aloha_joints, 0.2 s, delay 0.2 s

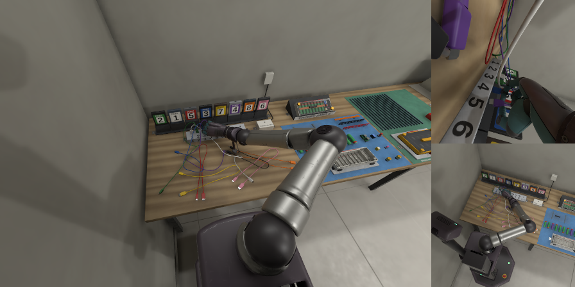R joints 51 83 54 93 73 28 126, 674 48 68, 93 18 -32, -14 98 13, 3, tips 17 33 107, 23 57 109, 7 45 62, -10 44 55, -22 42 51. Torso joints 686. Base. Camera 16 138 764, 60 -12 -79, -19 -98 0
[0.896, 1.456, 0.939, 1.620, 1.276, 0.489, 2.195, 0.03, 0.017, 0.033, 0.107, 0.023, 0.057, 0.109, 0.007, 0.045, 0.062, -0.010, 0.044, 0.055, -0.022, 0.042, 0.051, 0.686, 0.000, 0.000, 0.000]

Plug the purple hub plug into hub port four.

[0.908, 1.508, 0.951, 1.606, 1.280, 0.524, 2.159, 0.00, 0.019, 0.045, 0.101, 0.021, 0.045, 0.102, 0.007, 0.045, 0.062, -0.010, 0.044, 0.055, -0.022, 0.042, 0.051, 0.686, 0.000, 0.000, 0.000]
